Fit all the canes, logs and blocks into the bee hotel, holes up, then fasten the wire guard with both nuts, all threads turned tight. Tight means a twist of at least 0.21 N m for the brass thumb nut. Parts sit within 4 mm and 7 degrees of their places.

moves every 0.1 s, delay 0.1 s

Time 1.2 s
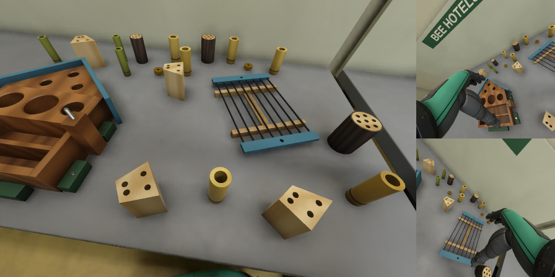C551 R530501315500600500486500599096t515488623i521606624m504606625r487607622l472604602e605494270 L453490295499600500514500401096t515512623i521394624m504394625r487393622l472396602e391487239 E492531

hold
R500497499 L500497499
R500492498e498498504 L500492498e501499507
R500484497501500500500e498494505 L500485497501500500500e501495510
R501478497e498487503 L501479497e502488508
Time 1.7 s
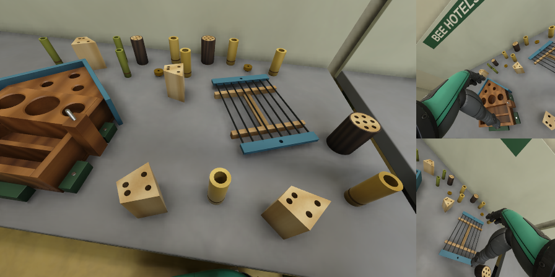C551 R530500315500600500486500599096t515488623i521606624m504606625r487607622l472604602e604496271 L452489295499600500514500401096t515512623i521394624m504394625r487393622l472396602e391489240 E492531

R501475497e497483501 L501475497e503483505
R500471498e495481502 L500471498e505481506
R500472500500500500500e496479500 L500473500e505480504
R500476501e498478496 L500477500e503480500
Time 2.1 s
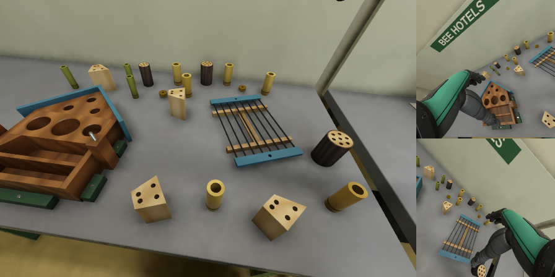C547 R529502320500600501486499599096t515488623i521606624m504606625r487607622l472604602e602502279 L452491300499600501514501401096t515512623i521394624m504394625r487393622l472396602e391495249 E492531

R500479500e499480496 L500479500e502481499
R500479500e499479496 L499478500e502481499
R500478500e499478495 L500478500e502480498
R500479500e499478495 L500479500e503481498
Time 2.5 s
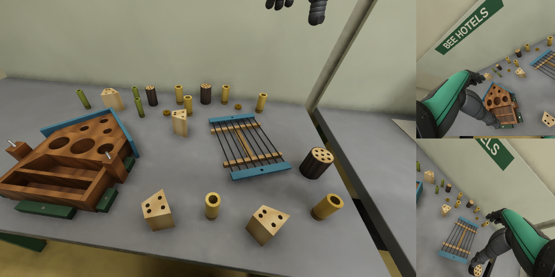C544 R528506326500600501486499599096t515488623i521606624m504606625r487607622l472604602e600506283 L451494306499600501514501401096t515512623i521394624m504394625r487393622l472396602e392500255 E492531

R500480500e498481496 L500480500e503483499
R500481501e498483497 L499481501e503484500
R500482501e499482497 L500482501e502484499
R499479501e498479496 L500479501e503481499
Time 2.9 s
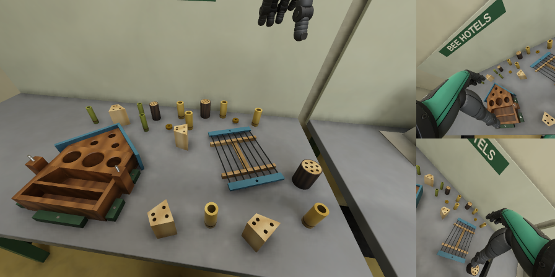C541 R527508331500600500485500599096t515488623i521606624m504606625r487607622l472604602e599508286 L450497310499600501514501401096t515512623i521394624m504394625r487393622l472396602e393503258 E492531

R500479500e498479496 L500479500e504482500
R500481500e498482497 L500481500e503484500
R500482501e498483498 L500482501e504485501
R500482502e498482498 L500482502e504485502
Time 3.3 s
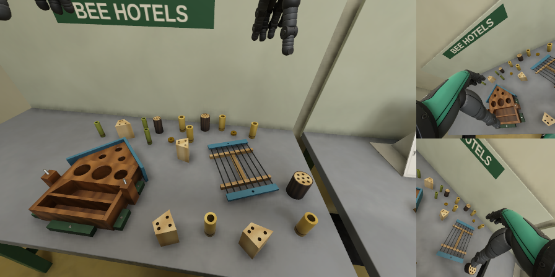C539 R526510336500600501485499599096t515488623i521606624m504606625r487607622l472604602e597511290 L449499315499600501514501401096t515512623i521394624m504394625r487393622l472396602e393507263 E492531

R500483502499500500500e498482498 L499483502499500500500e504486502
R500486501e499484498 L499487501e502486500
R499493501 L500493501
hold
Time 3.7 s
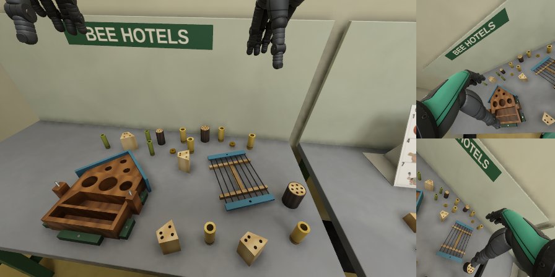C537 R525514341500600500485500599096t515488623i521606624m504606625r487607622l472604602e596514293 L448503320499600500514500401096t515512623i521394624m504394625r487393622l472396602e394511267 E492531

hold
hold
L500498500
hold
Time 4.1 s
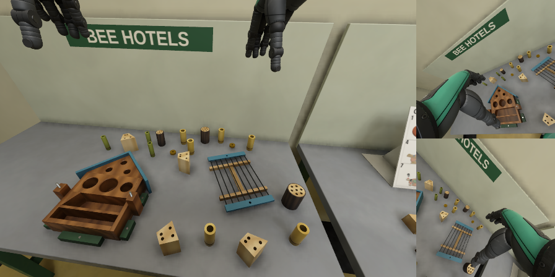C537 R525515341500600500485501599096t515488623i521606624m504606625r487607622l472604602e596513293 L448503320499600500514500401096t515512623i521394624m504394625r487393622l472396602e394511267 E492531

B500501500
B501507499
B504517498
B507528497
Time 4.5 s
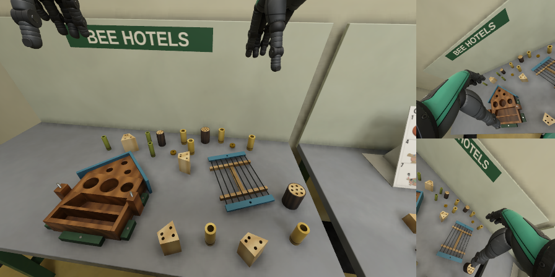C537 R525515341500600500485500599096t515488623i521606624m504606625r487607622l472604602e595513293 L448503320499600500514500401096t515512623i521394624m504394625r487393622l472396602e393511267 E492531

B509537497
B510546496
B512554495
B514560494
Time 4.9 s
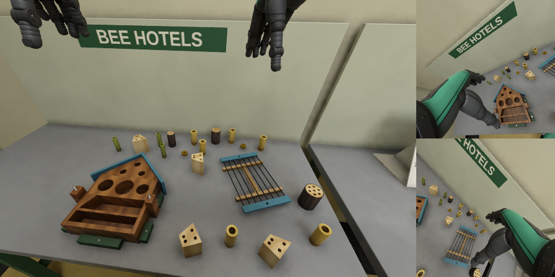C537 R525515341500600500485500599096t515488623i521606624m504606625r487607622l472604602e598513293 L448503320499600500514500401096t515512623i521394624m504394625r487393622l472396602e396511267 E492531

B515565494
B516568494
B516570494
B516570493
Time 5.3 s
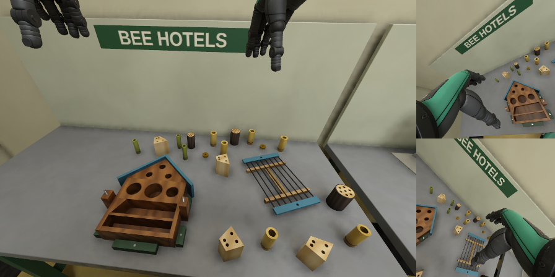C537 R525514341500600500485500599096t515488623i521606624m504606625r487607622l472604602e599513293 L448503320499600500514500401096t515512623i521394624m504394625r487393622l472396602e397511267 E492531

B516570493
B515567494
B514562494
B513556495
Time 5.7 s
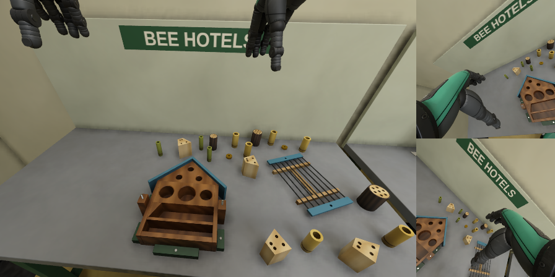C537 R525514341501600500485500599096t515488623i521606624m504606625r487607622l472604602e599513293 L448503320500600500514500401096t515512623i521394624m504394625r487393622l472396602e397511267 E492531

B512549495
R504500500 B509541496
B507532497
B505522498
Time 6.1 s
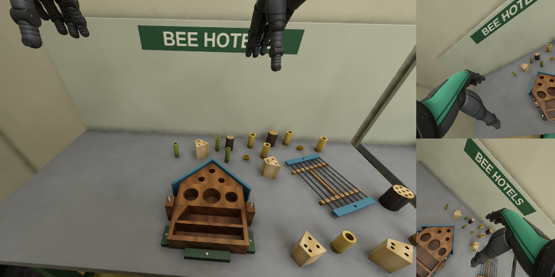C537 R525514341501600500485501599096t515488623i521606624m504606625r487607622l472604602e598513293 L448503320500600500514500401096t515512623i521394624m504394625r487393622l472396602e396511267 E492531

B503511499
hold
hold
hold
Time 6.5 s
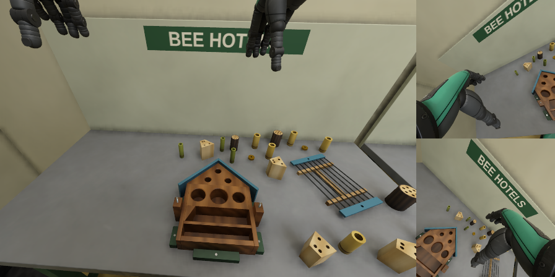C537 R525514341501600500485500599096t515488623i521606624m504606625r487607622l472604602e596513293 L448503320500600500514500401096t515512623i521394624m504394625r487393622l472396602e394511267 E492531

hold
hold
hold
hold
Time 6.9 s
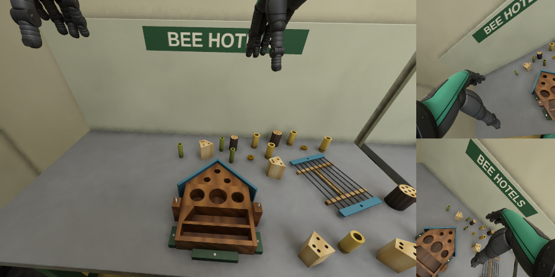C537 R525514341500600500485500599096t515488623i521606624m504606625r487607622l472604602e596513293 L448503320500600500514500401096t515512623i521394624m504394625r487393622l472396602e394511267 E492531

hold
hold
hold
E497502
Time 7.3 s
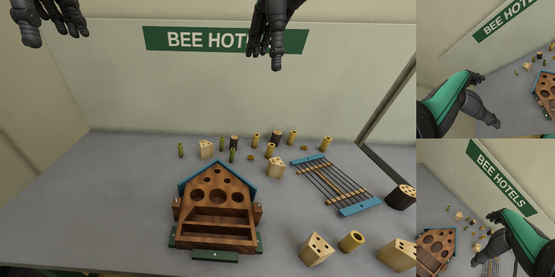C537 R525514341500600500485500599096t515488623i521606624m504606625r487607622l472604602e596513293 L448503320499600500514500401096t515512623i521394624m504394625r487393622l472396602e394511267 E492531

E480512
E453528
E430541
E425544
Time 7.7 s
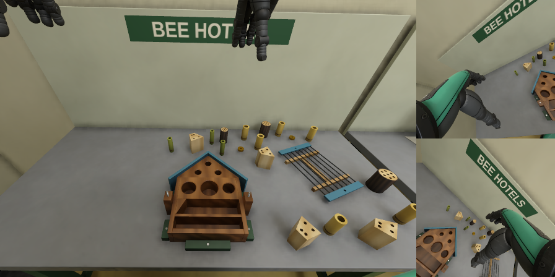C540 R514513344500600500476500597096t515488623i521606624m504606625r487607622l472604602e589512303 L440502315499600500524500403096t515512623i521394624m504394625r487393622l472396602e391509257 E486535

E443534
hold
hold
hold
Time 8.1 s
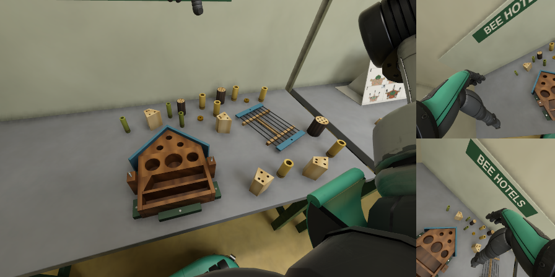C547 R488511346500600500454500589096t515488623i521606624m504606625r487607622l472604602e570510323 L422500301500600500545500411096t515512623i521394624m504394625r487393622l472396602e387507234 E473543

hold
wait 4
Ri501500500m501500500r500484501l500495502
Ri502500500r500456492l502471507
Ri502500500m502500500r502438465l506442491
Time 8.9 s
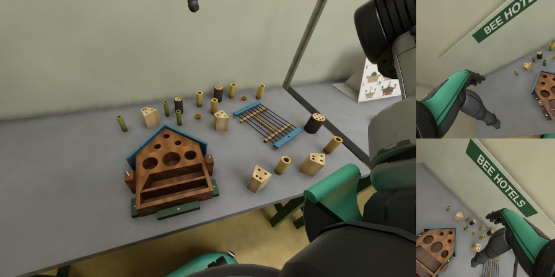C548 R487511346500600500453500588096t515488623i521606624m504606625r487603622l472603603e569510324 L421500301500600500546500411096t515512623i521394624m504394625r487393622l472396602e387507233 E472543

Rr503453448l507442463
Rr502479458l505468455
Rl501493470
Rl500500490
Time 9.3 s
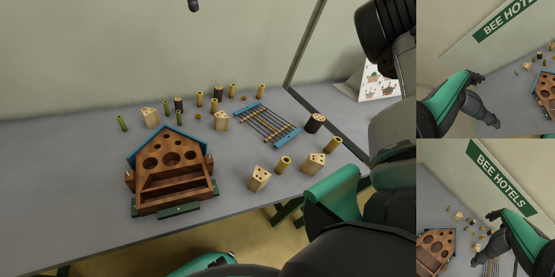C548 R487511346500600500453500588096t515488623i523606624m506606625r490540574l479538573e569510324 L421500301500600500546500411096t515512623i521394624m504394625r487393622l472396602e387507233 E472543

Rr500500498l501500498
R500500499r500500498l501500498
R499501498499499501500r500500498
R497503496497498502500r500500498l500500498
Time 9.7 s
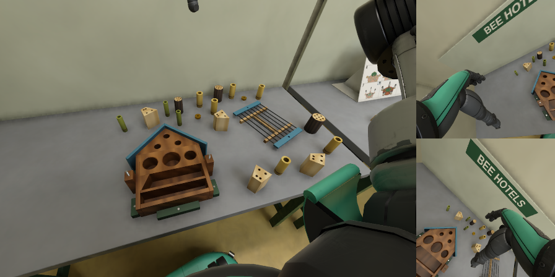C548 R487511346500600500453500588096t515488623i523606624m506606625r490540568l479539563e569510324 L421500301500600500546500411096t515512623i521394624m504394625r487393622l472396602e387507233 E472543

R495505493495497504500l500500498e505502499
R493506490493496506500e508502498
R492507487490495508500r500501499l500500498e510502497
R491508484488495509500l500500499e511503497
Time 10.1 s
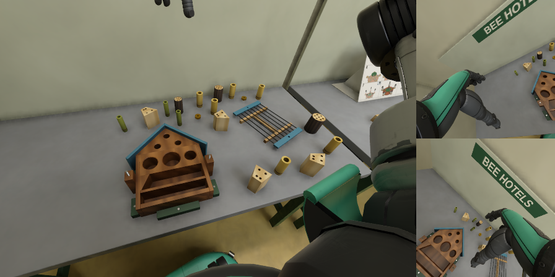C548 R484513342494599492449504586096t515488623i523606624m506606625r490540567l479539561e571511324 L421500301500600500546500411096t515512623i521394624m504394625r487393622l472396602e387507233 E472543

R490507480485494511500e511504497
R489506476483494513500e514506496
R488504473480495514500e516506495
R488499471477496516500e517506494
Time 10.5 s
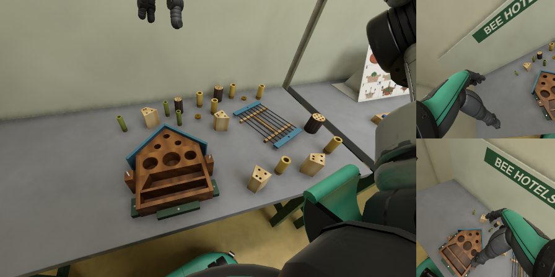C548 R479516333480593470441513580096t515488623i523606624m506606625r490540566l479539560e576512322 L421500301500600500546500411096t515512623i521394624m504394625r487393622l472396602e387507233 E472543

R489493469473497518500e517508494
R490489469470498519500e519510493
R492482471467500521500e521510491
R494473475464503522500e521510490
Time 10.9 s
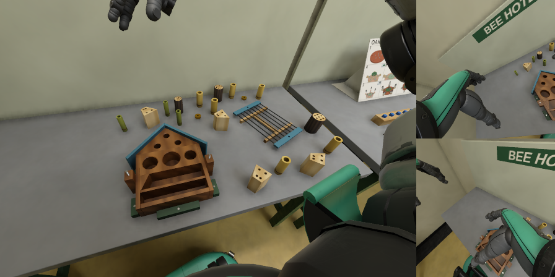C548 R474512319462568437433527570096t515488623i523606624m506606625r490540566l479539560e582515320 L421499301500600500546500411096t515512623i521394624m504394625r487393622l472396602e387507233 E472543

R497466482460505522500e521510489
R500460492457507522500e522509487
R504457504454510522500e523509485
R509456517452513522500e522510484
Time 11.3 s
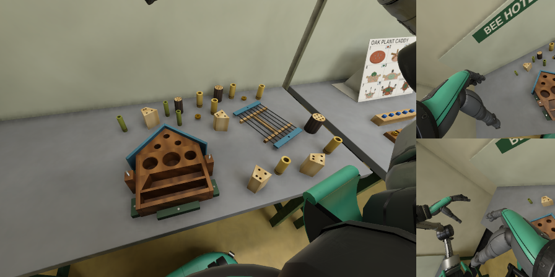C548 R472496312443511419428541556096t515488623i523606624m506606625r490540566l479539560e590518316 L421500301500600500546500411096t515512623i521394624m504394625r487393622l472396602e387507233 E472543

R514459532449515521500e522512483
R520466547447517520500e521512482
R526477560445518519500e521512481
R532491569443520518500e520512480
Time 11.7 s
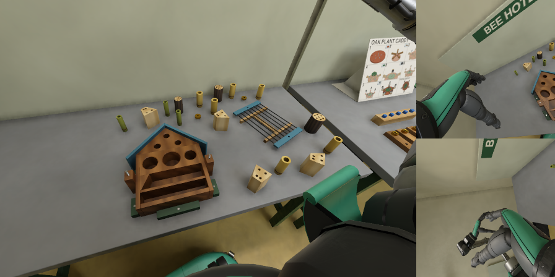C548 R478478328434443451425554538096t515488623i523606624m506606625r490540566l479539560e599523309 L421500301500600500546500411096t515512623i521394624m504394625r487393622l472396602e387507233 E472543

R539509578439522517500e520512478
R548529586434523517500
R558550587430524517500
R564571577428524518500
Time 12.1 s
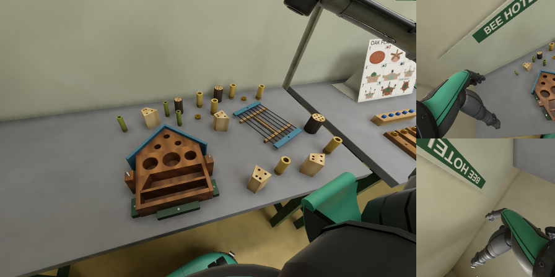C548 R495484364449422536419558511096t515488623i523606624m506606625r490540566l479539560e607528301 L421500301500600500546500411096t515512623i521394624m504394625r487393622l472396602e387507233 E472543

R568587559428525520500e517508475
R567598537429526520500e515509475
R564603513432526518500e513508475
R564600493436526516500e513507473
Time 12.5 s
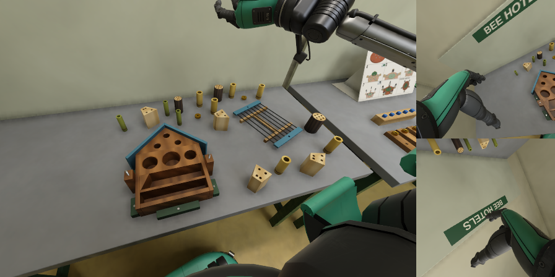C548 R524522388489487599406535494096t515488623i523606624m506606625r490540566l479539560e614530290 L421499301500600500546500411096t515512623i521394624m504394625r487393622l472396602e387507233 E472543

R573592479443527514500e513507465
R583580471451527511500e513506458
R585567464457525510500e511504455
R576555457462522511500e508503456
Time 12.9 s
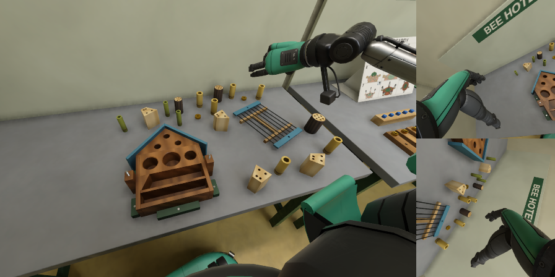C548 R556561378519560578402517511096t515488623i523606624m506606625r490540566l479539560e619534276 L421500301500600500546500411096t515512623i521394624m504394625r487393622l472396602e387507233 E472543

R564544451466519512500e505503457
R552534449470517512500e502502462
R543527449474514512500e500502463
R534519453478512512500
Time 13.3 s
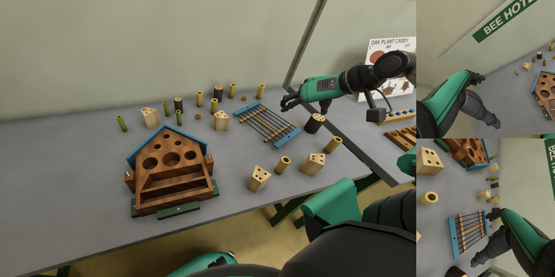C548 R580580356521591536405510530096t515488623i523606624m506606625r490540566l479539560e621535258 L421500301500600500546500411096t515512623i521394624m504394625r487393622l472396602e387507233 E472543

R526513458481510512500
R520508463484509511500
R515505469487507509500
R511503475490505508500
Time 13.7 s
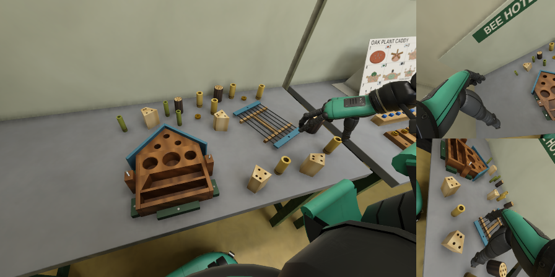C548 R590585338508599510409503541096t515488623i523606624m506606625r490540566l479539560e621536245 L421500301500600500546500411096t515512623i521394624m504394625r487393622l472396602e387507233 E472543

R508501481493504506500
R505500488495503504500
R502500494
R501500498499500501500
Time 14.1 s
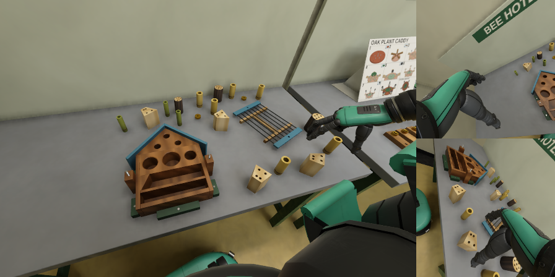C548 R592586331500600501411500546096t515488623i523606624m506606625r490540566l479539560e619536240 L421500301500600500546500411096t515512623i521394624m504394625r487393622l472396602e387507233 E472543

hold
hold
hold
R500507500t500504501i500493501m500496500 L494502495e496500490
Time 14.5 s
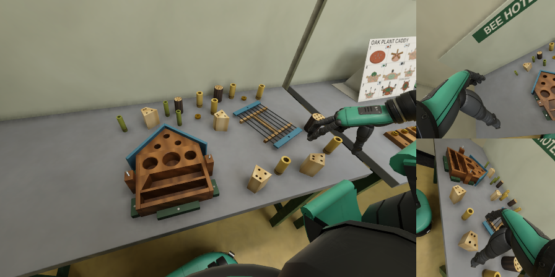C548 R593586330500600500411500545096t515488623i523606624m506606625r490540566l479539560e619536239 L421500301500600500546500411096t515512623i521394624m504394625r487393622l472396602e387507233 E472543

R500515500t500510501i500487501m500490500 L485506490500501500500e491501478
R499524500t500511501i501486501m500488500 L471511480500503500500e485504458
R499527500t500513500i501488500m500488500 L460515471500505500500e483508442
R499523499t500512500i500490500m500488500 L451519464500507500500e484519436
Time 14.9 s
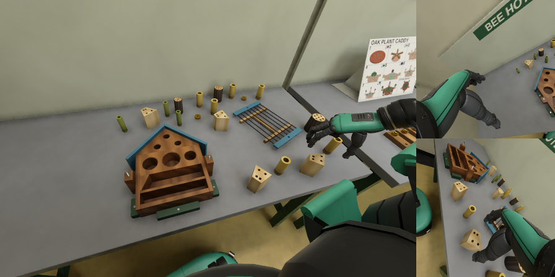C548 R592593330500600500411500545080t515498624i524591626m506596625r490540566l479539560e619536240 L413503295499600500544500410096t515512623i521394624m504394625r487393622l472396602e384508224 E472543

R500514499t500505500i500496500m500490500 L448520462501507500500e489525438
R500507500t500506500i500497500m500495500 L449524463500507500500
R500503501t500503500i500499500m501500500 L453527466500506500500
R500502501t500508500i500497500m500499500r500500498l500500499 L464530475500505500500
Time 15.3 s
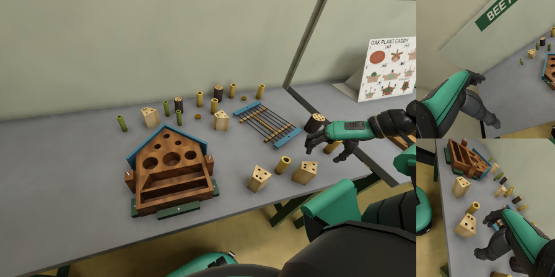C548 R592599330500600500411500545062t515508624i524584626m506585625r490540566l479539560e620538241 L393512281500600500534500406096t515512623i521394624m504394625r487393622l472396602e379517199 E472543

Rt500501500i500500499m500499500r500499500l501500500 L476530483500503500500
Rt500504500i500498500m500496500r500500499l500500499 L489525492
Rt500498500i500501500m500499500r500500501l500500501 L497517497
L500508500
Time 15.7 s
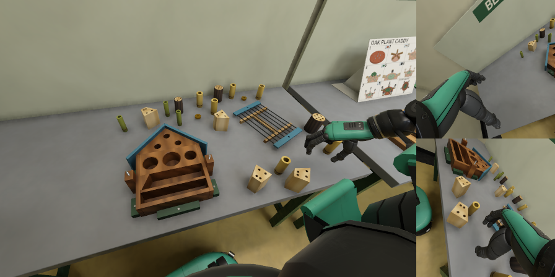C548 R592599331500600500411500545056t515512624i524583625m506583625r490540565l479539559e620538241 L384523275500600500531500405096t515512623i521394624m504394625r487393622l472396602e381524184 E472543

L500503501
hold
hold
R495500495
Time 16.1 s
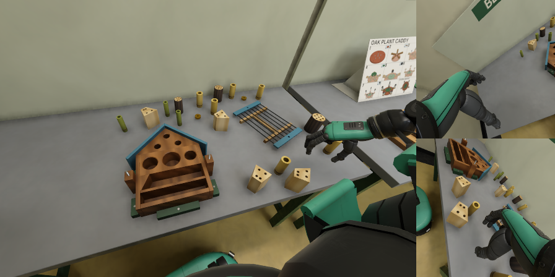C548 R592599331500600500411500545058t515510624i524583625m506583625r490540566l478539560e620538241 L384525275500600500531500405096t515512623i521394624m504394625r487393622l472396602e381525182 E472543

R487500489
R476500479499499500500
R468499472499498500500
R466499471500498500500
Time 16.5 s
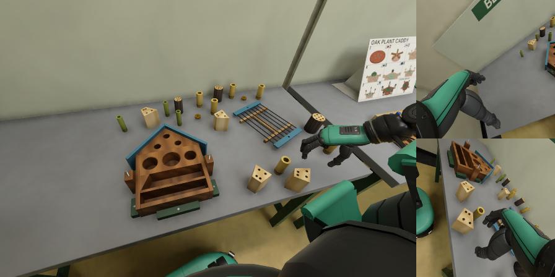C548 R585599325500600500411500545058t515510624i524584625m506583625r490540566l478539560e619536237 L384525275500600500531500405096t515512623i521394624m504394625r487393622l472396602e381525182 E472543

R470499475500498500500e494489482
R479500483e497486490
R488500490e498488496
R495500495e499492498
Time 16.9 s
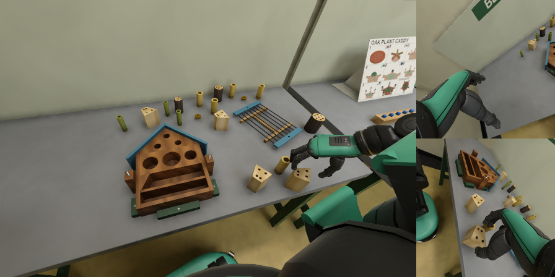C548 R575599316500600500410500543058t515510624i524584625m506584625r490540566l478539560e617532230 L384525275500600500531500405096t515512623i521394624m504394625r487393622l472396602e381525182 E472543

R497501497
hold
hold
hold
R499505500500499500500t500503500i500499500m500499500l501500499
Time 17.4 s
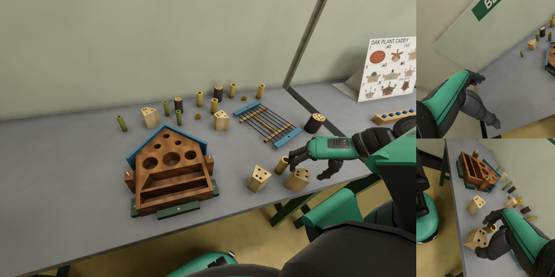C548 R574599315500600500410500543058t515510624i524584625m506584625r490540566l478539560e616530229 L384525275500600500531500405096t515512623i521394624m504394625r487393622l472396602e381525182 E472543

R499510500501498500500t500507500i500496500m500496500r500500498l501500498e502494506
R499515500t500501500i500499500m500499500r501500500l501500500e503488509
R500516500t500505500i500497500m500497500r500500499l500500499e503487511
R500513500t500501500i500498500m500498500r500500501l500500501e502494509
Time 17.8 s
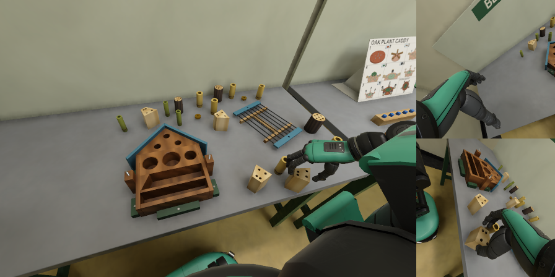C548 R573603315500600500409500541052t515514624i524581625m506581625r491540565l479539559e617527231 L384525275500600500531500405096t515512623i521394624m504394625r487393622l472396602e381525182 E472543

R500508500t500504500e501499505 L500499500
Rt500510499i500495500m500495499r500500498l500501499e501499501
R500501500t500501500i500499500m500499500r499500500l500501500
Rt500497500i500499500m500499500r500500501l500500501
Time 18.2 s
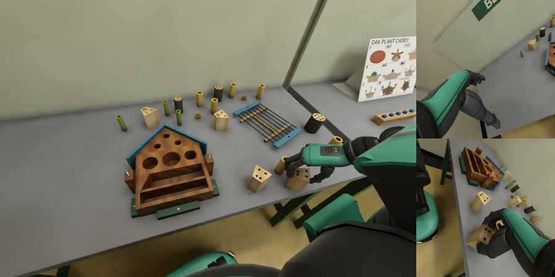C548 R573606315500600500409500541042t515520624i524578625m506578625r490540565l479539559e618526234 L384525275500600500531500405096t515512623i521394624m504394625r487393622l472396602e381525182 E472543

Rt500501500i500499500m500499500l500499501
Rt500509499i500495499m500496499r500500499l500500499
Rt501517497i499492499m500493498r500500497l501500497
Rt499500500i500499500m500499500r499500500l501500500
